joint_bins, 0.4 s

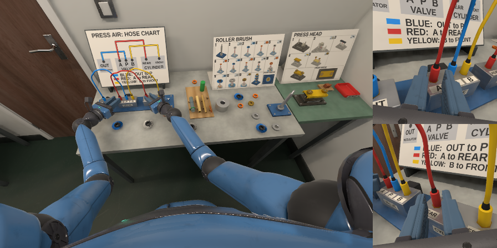R joints -26 27 65 48 -17 131, 719 143 75, 78 61 -16, 62 -79 0, 23. L joints 26 23 71 75 -58 102, 717 324 74, 85 -49 -17, -50 -87 0, 23. Torso joints 582. Base. Camera 103 -7 696, 55 -6 -83, -10 -99 0

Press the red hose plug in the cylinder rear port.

129 89 212 62 91 199 64 151 107 185 117 96 160 64 128 128 128 128
